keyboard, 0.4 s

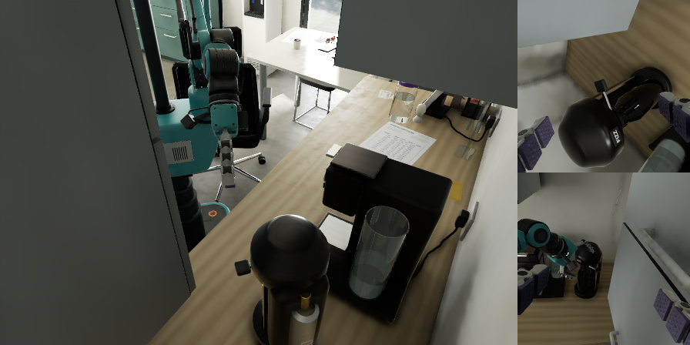R -367 232 719, 68 29 -67, -72 8 -69, 116. L -64 471 517, 7 71 -70, -6 71 71, 116. Camera 802, -1 64 77, 100 1 0

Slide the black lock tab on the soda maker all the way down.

esc
